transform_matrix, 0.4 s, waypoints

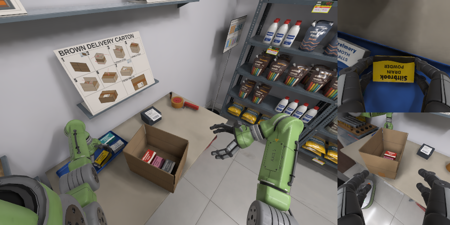R 506 -122 270, 3 79 -61, 99 4 10, 110, tips 18 -63 147, 18 63 147, -18 63 147, -18 -63 146. L 446 481 25, -4 -27 -96, -99 15 0, 82, tips 18 49 147, 18 -49 147, -18 -49 147, -18 49 147. Base. Camera 115 17 780, 72 14 -68, 19 -98 0
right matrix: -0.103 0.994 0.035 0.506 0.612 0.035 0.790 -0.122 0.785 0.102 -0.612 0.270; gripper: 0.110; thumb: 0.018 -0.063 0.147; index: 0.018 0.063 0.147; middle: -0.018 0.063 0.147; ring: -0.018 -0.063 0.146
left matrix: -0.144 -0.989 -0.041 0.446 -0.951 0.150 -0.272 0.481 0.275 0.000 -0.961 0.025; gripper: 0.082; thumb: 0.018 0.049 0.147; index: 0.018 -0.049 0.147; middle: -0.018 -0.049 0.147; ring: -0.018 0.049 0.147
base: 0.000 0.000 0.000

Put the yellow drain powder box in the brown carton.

right matrix: -0.103 0.994 0.035 0.506 0.611 0.035 0.791 -0.121 0.785 0.103 -0.611 0.270; gripper: 0.109; thumb: 0.018 -0.063 0.146; middle: -0.018 0.062 0.146; ring: -0.018 -0.062 0.146
left matrix: -0.160 -0.987 0.021 0.451 -0.963 0.151 -0.224 0.482 0.218 -0.056 -0.974 0.069; gripper: 0.067; thumb: 0.018 0.031 0.145; index: 0.018 -0.020 0.144; middle: -0.018 -0.020 0.143; ring: -0.018 0.019 0.144
